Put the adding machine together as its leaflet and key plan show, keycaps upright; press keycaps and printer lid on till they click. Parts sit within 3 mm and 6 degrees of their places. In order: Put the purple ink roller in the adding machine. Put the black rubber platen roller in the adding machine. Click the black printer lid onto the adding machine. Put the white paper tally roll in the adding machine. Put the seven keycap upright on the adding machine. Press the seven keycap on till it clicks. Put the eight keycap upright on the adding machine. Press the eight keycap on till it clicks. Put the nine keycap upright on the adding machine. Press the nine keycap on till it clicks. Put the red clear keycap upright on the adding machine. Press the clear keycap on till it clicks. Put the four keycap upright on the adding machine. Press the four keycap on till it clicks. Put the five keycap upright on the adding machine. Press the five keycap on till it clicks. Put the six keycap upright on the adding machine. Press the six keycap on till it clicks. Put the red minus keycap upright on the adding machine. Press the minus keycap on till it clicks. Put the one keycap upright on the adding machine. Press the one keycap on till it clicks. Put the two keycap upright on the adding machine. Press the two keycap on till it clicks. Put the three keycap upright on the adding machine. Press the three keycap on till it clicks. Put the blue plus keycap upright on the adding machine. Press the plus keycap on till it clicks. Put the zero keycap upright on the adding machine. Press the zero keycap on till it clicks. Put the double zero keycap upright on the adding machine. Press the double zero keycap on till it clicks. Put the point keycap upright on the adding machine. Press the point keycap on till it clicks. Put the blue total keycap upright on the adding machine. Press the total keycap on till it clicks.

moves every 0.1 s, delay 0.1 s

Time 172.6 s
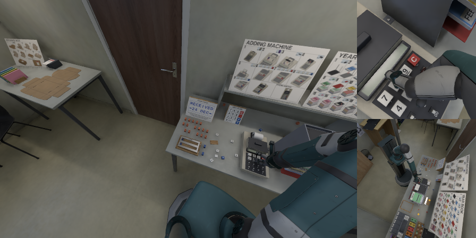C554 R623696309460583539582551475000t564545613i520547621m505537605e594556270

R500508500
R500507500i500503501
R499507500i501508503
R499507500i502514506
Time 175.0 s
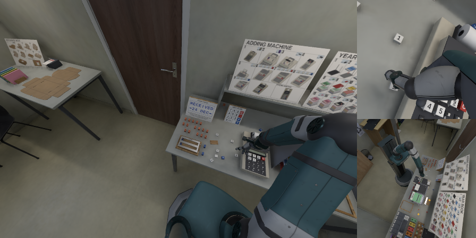C554 R604694320478588457542548577000t564545613i520548621m505537605e583558281

R483507514498470497500
R487505511499477497500
R491504507500484498500
R494502505500490499500
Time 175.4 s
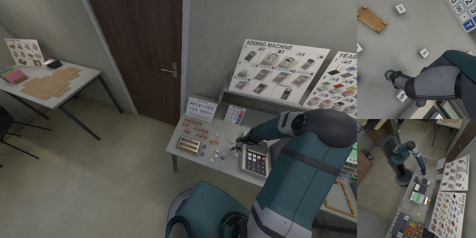C554 R600696324496587451516549586000t564545613i520548621m505537605e580560285

R497501503500495500500
R499500501500498500500
R499500500
hold
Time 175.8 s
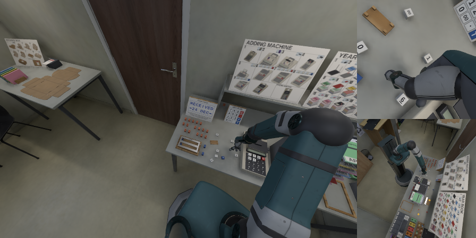C554 R599696325500587451510549587000t564545613i520548621m505537605e579560286

hold
hold
R506509496496502502500
R512519492492504504500
R514525491491504505500
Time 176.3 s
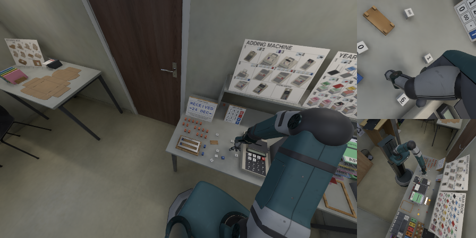C554 R600698324498585448511552585000t564545613i520548621m505537605e582564288

R511524493492503504500
R506519495
R502514498498501501500
R500507500
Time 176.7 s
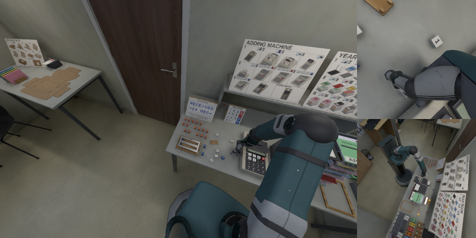C554 R603707321492580441511560579000t564545613i520548621m505537605e586571291

hold
Ri500502502
Ri501504503
R499501500i501505503
R494501501500498500500i502507504
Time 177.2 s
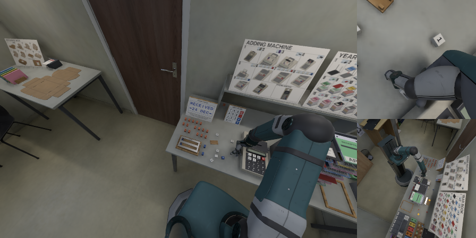C554 R603708322491580440512560579000t564545613i520546621m505537605e586572292

R489501502500497500500i502509504
R486501503500497500500i502510504
R486502503500497500500i501512503
R485502503500496500500i500512503
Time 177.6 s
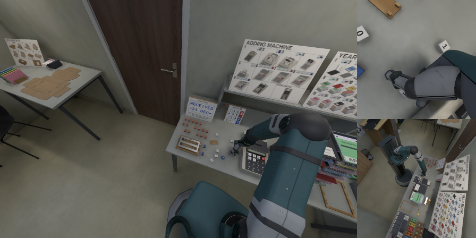C554 R599708323494580440508560579000t564545613i521546621m505537605e583572293

R485502503500496500500i499512502
R485502503500496500500i498512503
R485502504500496500500i499512504
R486502503500496500500i500507504
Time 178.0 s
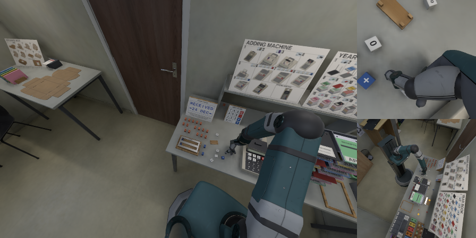C554 R593708325497580440504560580000t564545613i519548620m505537605e580571295

R488502503500497500500i502502503
R490502502500498500500i502498501
R493502501500498500500i501497501
R496501501i501499501
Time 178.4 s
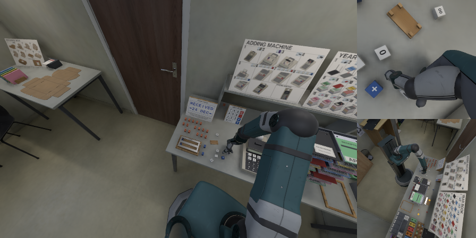C554 R589708325500580440501560580000t564544613i521545620m505537605e577571295

Ri501502502
Ri501506503
Ri499509503
Ri499512503
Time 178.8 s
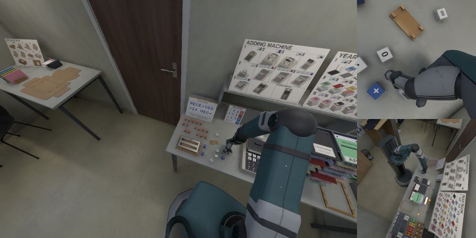C554 R589708326500580440500560580000t564544613i521544621m505537605e577571296

R500500500500501500500i498510502
R500493499500504500500i498511502
R500487498500510500500i499511503
R499487495500521500500i501505502
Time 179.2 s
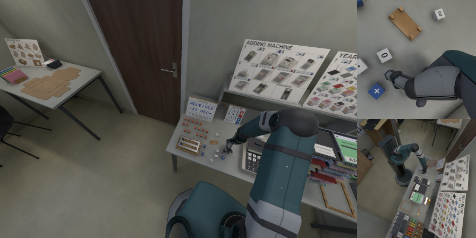C554 R588705325496580440506560580000t564545613i519555623m505537605e576569294

R498491493500531500500i502495499
R497494493500536500500i501491498
R497495493500537500500
R496496492500537500500
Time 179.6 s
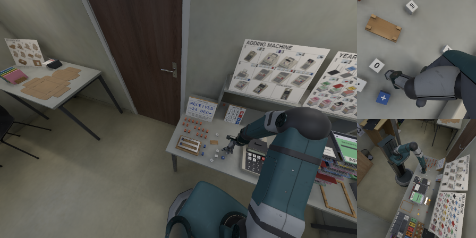C554 R587703323472580447537560571000t564545613i520550622m505537605e577566291

R495496492500537500500
R493496493499537500500i500499500
R492497493499537500500
R491497494499537500500
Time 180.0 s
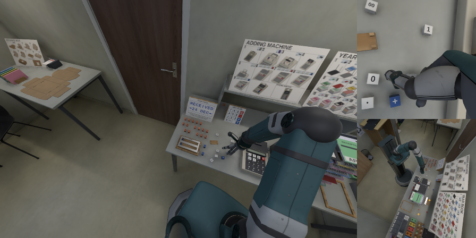C554 R583701321447580471570560537000t564545613i520548621m505537605e577561288

R490496495500537500500
R489496496500536500500
R489496498500534500500
R490497499500528500500
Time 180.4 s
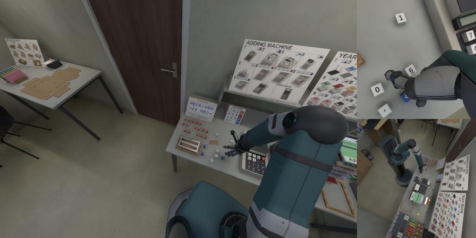C554 R579700320440580498580560502000t564545613i520547621m505537605e575559287

R492497500500522500500
R494498500500515500500
R496499500500510500500
hold
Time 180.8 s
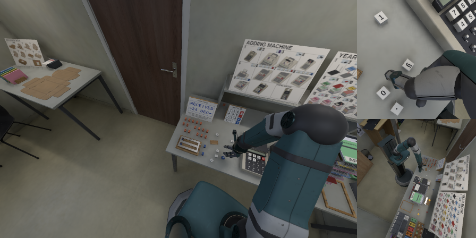C554 R576699321442580515577560479000t564545613i520547621m505537605e572557286

hold
R500500500500500500500
hold
R502501500
R512507499
R522515499500501500500
